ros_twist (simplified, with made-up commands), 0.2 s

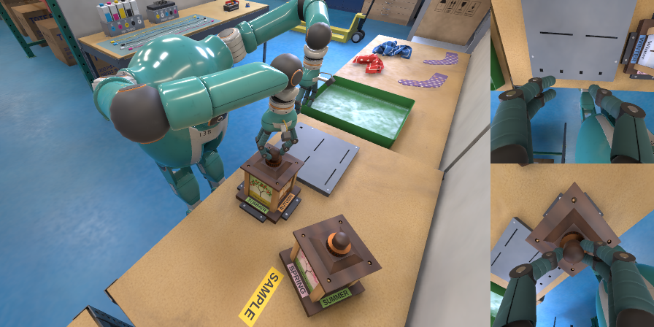R 432 -36 189, 1 0 -100, -68 -74 -1, 22, tips 0 -20 145, 12 20 146, -12 19 146. L 373 242 176, 0 -1 -100, 1 -100 1, 49, tips 0 34 145, 12 -33 146, -12 -33 147. Base. Camera 658 -465 647, -42 54 -73, 78 62 1

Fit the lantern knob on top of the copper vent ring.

right_twist: {linear: {x: 0.001, y: -0.004, z: -0.001}, angular: {x: 0.00, y: 0.00, z: -2.22}}
right_gripper: {position: 0.007}
right_thumb: {thumb_x: 0.000, thumb_y: 0.000, thumb_z: 0.000}
right_index: {index_x: 0.000, index_y: 0.000, index_z: 0.000}
right_middle: {middle_x: 0.000, middle_y: 0.000, middle_z: 0.000}
left_twist: {linear: {x: 0.000, y: 0.000, z: 0.000}, angular: {x: 0.00, y: 0.00, z: 0.00}}
left_gripper: {position: 0.050}
left_thumb: {thumb_x: 0.000, thumb_y: 0.000, thumb_z: 0.000}
left_index: {index_x: 0.000, index_y: 0.000, index_z: 0.000}
left_middle: {middle_x: 0.000, middle_y: 0.000, middle_z: 0.000}
cmd_vel: {linear: {x: 0.000, y: 0.000}, angular: {z: 0.00}}
